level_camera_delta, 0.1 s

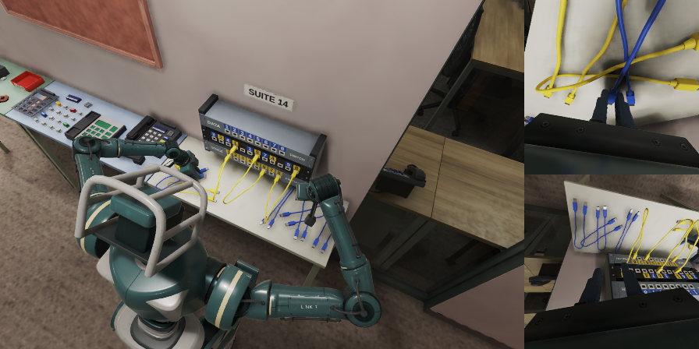R 186 818 510, 2 90 43, -100 0 5, 34. L -242 1140 815, 42 91 5, -12 0 99, 14. Base. Camera 1929, 3 81 59, 100 -4 0

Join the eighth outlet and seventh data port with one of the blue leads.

R500500500 L455476489500500500486
